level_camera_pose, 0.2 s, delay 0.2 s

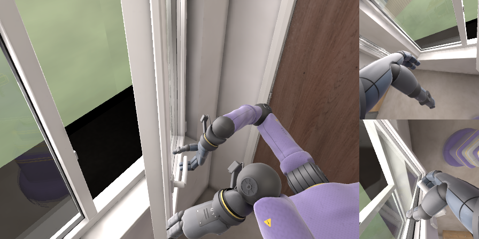R -2 702 608, -95 29 -11, 30 95 -2, 63, tips 17 2 105, 26 81 106, 7 81 106. L 32 542 262, 0 100 0, 99 0 15, 83, tips 17 11 104, 26 -92 107, 7 -92 107. Camera 1887, 0 65 76, 100 0 0
R499676402405529489530595498063t500500500i500500500m500500500 L508635316500600500599500515083t500500500i500500500m500500500

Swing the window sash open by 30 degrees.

R511673403407536489537593499060t500499500i500498500m500498500
